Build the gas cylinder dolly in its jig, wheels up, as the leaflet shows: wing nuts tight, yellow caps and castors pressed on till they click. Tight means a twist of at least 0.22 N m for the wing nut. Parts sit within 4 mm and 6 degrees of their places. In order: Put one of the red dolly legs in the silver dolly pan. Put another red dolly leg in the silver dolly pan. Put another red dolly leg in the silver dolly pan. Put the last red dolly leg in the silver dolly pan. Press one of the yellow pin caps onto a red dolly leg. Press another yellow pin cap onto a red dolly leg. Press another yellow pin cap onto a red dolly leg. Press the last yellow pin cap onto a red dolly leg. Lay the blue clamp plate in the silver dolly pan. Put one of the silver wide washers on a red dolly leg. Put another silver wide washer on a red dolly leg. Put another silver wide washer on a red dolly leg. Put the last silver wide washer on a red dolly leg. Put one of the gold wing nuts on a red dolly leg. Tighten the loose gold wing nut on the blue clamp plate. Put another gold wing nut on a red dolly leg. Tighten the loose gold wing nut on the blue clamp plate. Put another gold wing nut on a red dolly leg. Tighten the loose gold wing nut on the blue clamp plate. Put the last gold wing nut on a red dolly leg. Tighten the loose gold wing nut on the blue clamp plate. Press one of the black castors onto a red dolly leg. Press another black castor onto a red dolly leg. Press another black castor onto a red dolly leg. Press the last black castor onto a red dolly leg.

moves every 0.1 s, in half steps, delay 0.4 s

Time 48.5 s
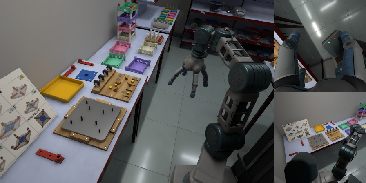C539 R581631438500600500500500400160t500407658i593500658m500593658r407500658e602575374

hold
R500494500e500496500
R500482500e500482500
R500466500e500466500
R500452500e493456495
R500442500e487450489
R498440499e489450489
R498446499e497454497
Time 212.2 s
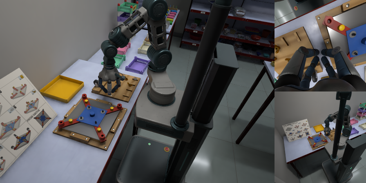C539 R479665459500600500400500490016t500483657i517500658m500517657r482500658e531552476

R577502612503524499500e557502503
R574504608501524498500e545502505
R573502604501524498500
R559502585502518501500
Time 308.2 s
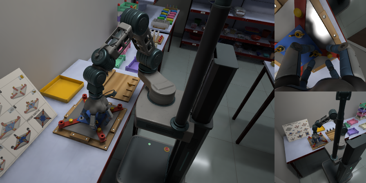C539 R467670401500600496483496402057t500462657i538500658m500538658r462500657e505562448

Rt500504500i495500500m500495500r504500500
Ri494500500
Rt500504500m500495500r504500500
Rt500504500i494500500m500495500r504500500
Rt500504500i494500500m500495500r504500500
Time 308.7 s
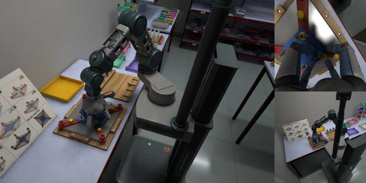C539 R465672403500600500477500403057t500462657i538500658m500538658r462500657e504563447

Rt500504500i494500500m500495500r504500500
Rt500504500i494500500m500495500r504500500
Rt500504500i494500500m500495500r504500500
Rt500504500i494500500m500495500r504500500
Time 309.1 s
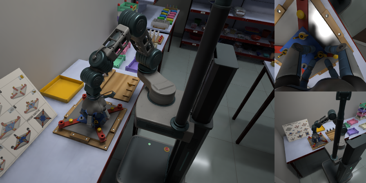C539 R465672403500600500477500403047t500467657i532500658m500533658r467500657e504563447

Rt500504500i494500500m500495500r504500500
Rt500504500i494500500m500495500r504500500
Rt500504500i494500500m500495500r504500500
Rt500504500i494500500m500495500r504500500
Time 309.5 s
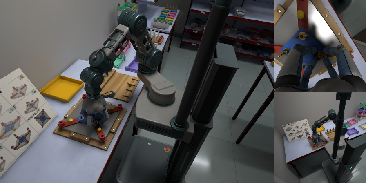C539 R465672403500600500477500403036t500472657i525500658m500527658r471500657e504563447

Rt500504500i499500499m500495500r504500500
Rt500504500i500500499m500495500r504500500
R497500501t500504500m500495500r499500500
Rt500504500m500494499
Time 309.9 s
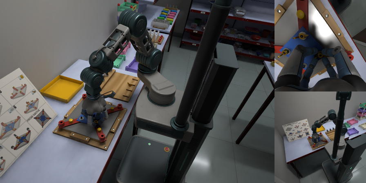C539 R465672403500600500477500403026t500477657i519500658m500521658r476500657e504563447

Rt500504500m500500499
R500500500t500504500m500500499
Rt500502499i494500498m500493497r504500499
Rt500507496i486500493m500483492r513500494
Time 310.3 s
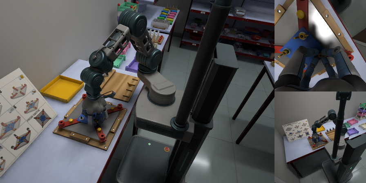C539 R465672403500600500477500403016t500481657i519500658m500516658r480500657e504563447

Rt500512493i478500488m500476487r521500490
R498500499500506500500t500513492i478500487m500475485r519500489
R497498501500538500500m500476486r513500493
R499498502500574500500e506506502
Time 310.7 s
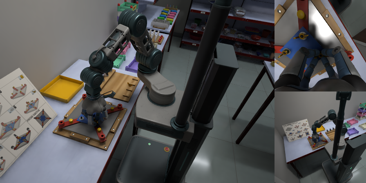C539 R465672403500600500477500403013t500484657i518500658m500516658r479500657e504563447

R499498502500598500500
R499498502500604500500
R498500499500604500500
R498498499500604500500
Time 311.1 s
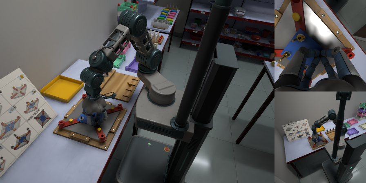C539 R465672403500600500461500408010t500485656i516500657m500514657r486500654e503563447

R498498499500604500500e507506503
R498498499500600500500
R498498499500582500500
R497498501500558500500
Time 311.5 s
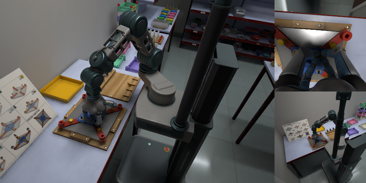C539 R465672403500600500410500457010t500485656i516500657m500514657r486500654e504564447

R497498501500530500500
R497498501499512502500
hold
hold
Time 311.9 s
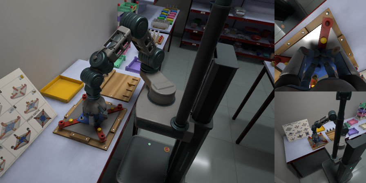C539 R466672403500600500402500518010t500485656i516500657m500514657r485500654e505565447

R497498501500488500500t500510495i484501491m501481489r510500495
R498498499500474500500t500504498i494500497m500492496r504500498
R498496499500480500500t500499500i501500500m500501500r499500500
R498492499t500497500i503500500m500503500r497500500
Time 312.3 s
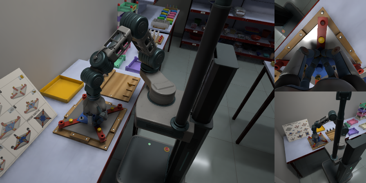C539 R466672403500600500403500525010t500485656i516500657m500514658r485500654e505565447

R498474499t500496500i505500500m500505500r495500500
R499454502
R505446510500498500500t500498500r499500500
R512450524500496500500t500498500i502500500m500505500r499500501
